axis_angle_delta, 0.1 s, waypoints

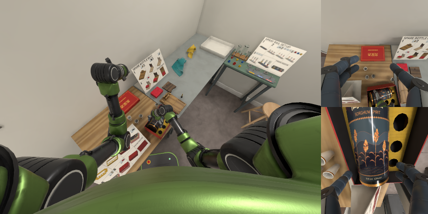R 420 -5 903, -20 13 -97, -60 -80 1, 99, tips 0 -60 145, 12 57 146, -12 56 147. L 576 179 1297, 45 35 -82, 61 -80 0, 70, tips 0 44 145, 12 -43 146, -12 -42 147. Base. Camera 98 -8 1783, 47 -6 -88, -13 -99 0

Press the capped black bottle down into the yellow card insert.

right position: 3.6 -3.8 -0.6; rotation: 0.77 -0.57 -0.30 9.9; gripper: 9.8; thumb: 0.0 0.2 0.0; index: 0.0 0.0 0.0; middle: 0.0 0.0 0.0
left position: 0.0 0.0 0.0; rotation: -0.02 0.56 0.83 0.7; gripper: 7.0; thumb: 0.0 0.0 0.0; index: 0.0 0.0 0.0; middle: 0.0 0.0 0.0
base: 0.1 0.0 -0.1
